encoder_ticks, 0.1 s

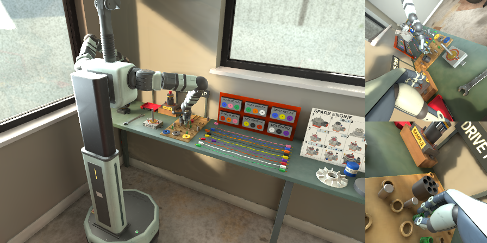R joints 83 53 50 100 8 23 -77, 489 -245 814, 0 0 -100, 95 33 0, 7, tips 13 29 105, 20 47 106, 5 49 106, -8 34 55. L joints 124 36 24 89 4 -44 -102, 519 206 1013, 0 0 -100, -7 100 0, 81, tips 13 10 103, 18 -89 104, 3 -89 105, -11 -90 102. Torso joints 816. Base. Camera -927 -934 1638, 79 40 -46, 46 -89 2
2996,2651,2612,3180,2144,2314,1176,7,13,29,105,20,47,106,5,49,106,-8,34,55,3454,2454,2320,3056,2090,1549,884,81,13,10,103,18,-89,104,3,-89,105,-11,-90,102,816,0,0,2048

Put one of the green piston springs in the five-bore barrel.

2997,2651,2612,3181,2144,2314,1177,0,13,35,103,20,46,105,5,48,105,-8,34,54,3454,2454,2320,3056,2090,1549,884,81,13,10,103,18,-89,104,3,-89,105,-11,-90,102,816,0,0,2048
